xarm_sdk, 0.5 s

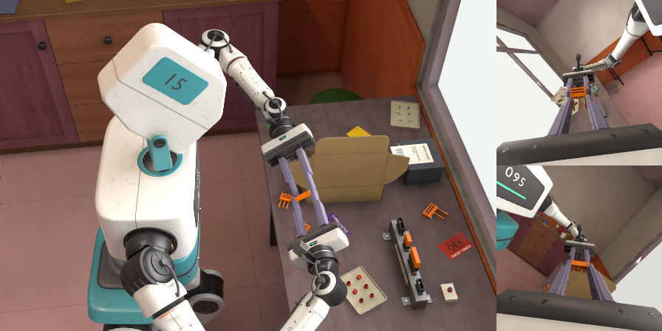R 400 -13 1085, -12 99 -7, 85 14 50, 39. L 400 20 1076, 21 -97 -8, -85 -15 -50, 33. Base. Camera 258 -986 2339, 1 65 -76, 100 -2 -1
right.set_servo_cartesian([400.2, -13.4, 1085.0, 97.6, -59.6, -179.6])
right.set_gripper_position(261)
left.set_servo_cartesian([400.4, 20.2, 1075.6, -98.6, -59.5, -160.2])
left.set_gripper_position(221)
base.move(0.0, 0.0, 0.0)

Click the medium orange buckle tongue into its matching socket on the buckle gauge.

right.set_servo_cartesian([400.4, -15.4, 1085.5, 97.2, -59.8, -179.5])
right.set_gripper_position(190)
left.set_servo_cartesian([399.4, 21.8, 1075.4, -98.6, -59.5, -160.5])
left.set_gripper_position(333)
